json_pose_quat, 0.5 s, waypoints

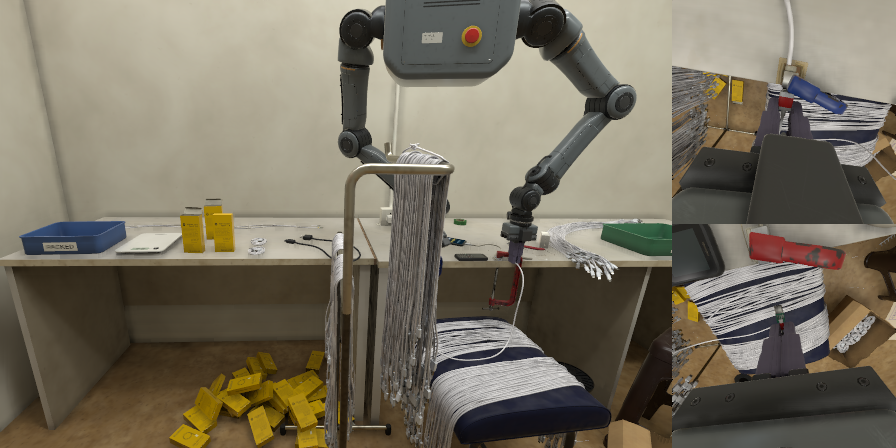R 85 -301 36, 0 0 -100, 25 -97 0, 4. L 55 -11 11, 22 5 -97, 24 -97 0, 15. Base. Camera -1056 91 440, 95 19 -27, 20 -98 2
{"right": {"position": [0.085, -0.301, 0.036], "rotation": [0.001, -0.992, -0.123, 0.001], "gripper": 0.004}, "left": {"position": [0.055, -0.011, 0.011], "rotation": [0.013, -0.986, -0.120, -0.114], "gripper": 0.015}, "base": [0.000, 0.000, 0.000]}

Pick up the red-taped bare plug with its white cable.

{"right": {"position": [0.088, -0.301, 0.037], "rotation": [0.001, -0.992, -0.123, 0.000], "gripper": 0.000}, "left": {"position": [0.073, -0.006, 0.009], "rotation": [0.015, -0.985, -0.124, -0.118], "gripper": 0.000}}
